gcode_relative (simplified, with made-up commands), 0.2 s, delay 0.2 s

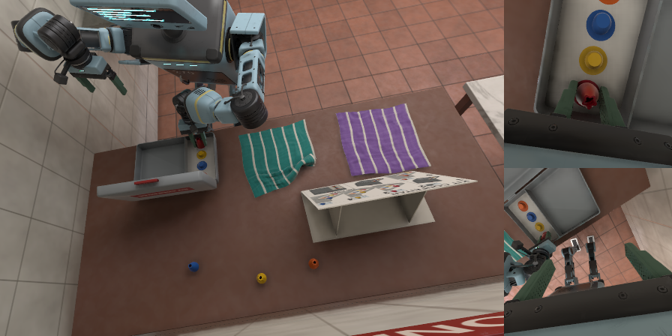R 402 -158 1178, 0 0 -100, 0 -100 0, 110. L 380 58 836, 33 10 -94, 30 -96 0, 33. Base. Camera 906 502 1816, -40 -18 -90, -19 98 -11

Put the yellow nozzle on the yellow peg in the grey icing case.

T2 G91 G1 X0.0 Y0.0 Z3.5 A0.0 B0.0 C0.0 S46.7
